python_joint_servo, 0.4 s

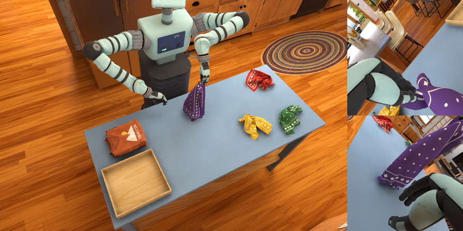R joints 118 85 -141 131 20 1 63, 378 -199 972, 9 16 -98, 48 86 18, 30, tips 13 18 104, 18 60 105, 4 61 105. L joints 120 48 -85 107 108 -90 111, 474 14 1168, 0 -1 -100, -100 8 0, 0, tips 13 -32 106, 18 -43 106, 5 -43 106. Torso joints 276. Base. Camera 1184 -519 2098, -50 26 -82, 42 91 3
right.servo_j([2.052, 1.478, -2.462, 2.295, 0.357, 0.022, 1.104])
right.gripper.move(0.030)
right.move_thumb(0.013, 0.018, 0.104)
right.move_index(0.018, 0.060, 0.105)
right.move_middle(0.004, 0.061, 0.105)
left.servo_j([2.093, 0.841, -1.488, 1.876, 1.887, -1.578, 1.931])
left.gripper.move(0.000)
left.move_thumb(0.013, -0.032, 0.106)
left.move_index(0.018, -0.043, 0.106)
left.move_middle(0.005, -0.043, 0.106)
torso.move(0.276)
base.move(0.000, 0.000, 0.000)

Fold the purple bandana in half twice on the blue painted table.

right.gripper.move(0.031)
right.move_index(0.018, 0.061, 0.105)
right.move_middle(0.004, 0.061, 0.106)
left.servo_j([2.100, 0.841, -1.488, 1.865, 1.901, -1.585, 1.926])
left.move_thumb(0.015, -0.058, 0.095)
left.move_index(0.016, -0.027, 0.099)
left.move_middle(0.004, -0.034, 0.101)
